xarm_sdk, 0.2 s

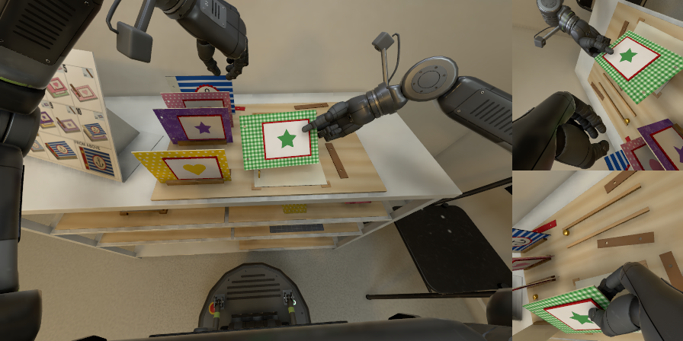R 462 -148 982, -24 93 -29, 62 -9 -78, 0, tips 14 40 123, 22 53 126, 5 54 125, -10 42 56, -22 42 51. L 517 42 1095, 55 16 -82, -4 99 16, 9, tips 15 -35 124, 21 -59 126, 4 -59 125, -12 -60 122, -28 -62 109. Base. Head -3 47. Camera 142 -6 1270, 57 -4 -82, -5 -100 1
right.set_servo_cartesian([461.7, -148.3, 982.0, -110.3, -33.6, 25.9])
right.set_gripper_position(0)
right.move_thumb(13.8, 40.1, 123.3)
right.move_index(22.4, 52.9, 125.6)
right.move_middle(4.6, 54.3, 124.6)
right.move_ring(-10.5, 41.9, 56.0)
right.move_little(-22.2, 42.1, 51.0)
left.set_servo_cartesian([517.5, 41.9, 1095.0, 168.8, 33.2, 175.8])
left.set_gripper_position(84)
left.move_thumb(15.0, -34.8, 124.2)
left.move_index(21.0, -59.3, 125.6)
left.move_middle(4.1, -59.2, 125.0)
left.move_ring(-12.4, -60.0, 121.7)
left.move_little(-27.8, -61.9, 109.3)
base.move(0.0, 0.0, 0.0)
head.move(-3.1, 47.0)

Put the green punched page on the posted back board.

right.set_servo_cartesian([460.5, -159.3, 973.1, -106.5, -19.6, 22.7])
right.move_thumb(20.3, 73.6, 104.0)
right.move_index(18.9, 32.5, 114.8)
right.move_middle(5.3, 39.0, 115.9)
right.move_ring(-10.7, 42.1, 55.8)
right.move_little(-21.8, 42.1, 50.8)
left.set_servo_cartesian([517.3, 41.8, 1095.1, 168.8, 33.2, 175.8])
left.set_gripper_position(86)
left.move_thumb(15.0, -34.9, 124.1)
left.move_index(21.0, -58.6, 124.9)
left.move_middle(4.1, -59.1, 125.4)
left.move_ring(-12.5, -59.7, 121.8)
left.move_little(-27.7, -61.8, 109.3)
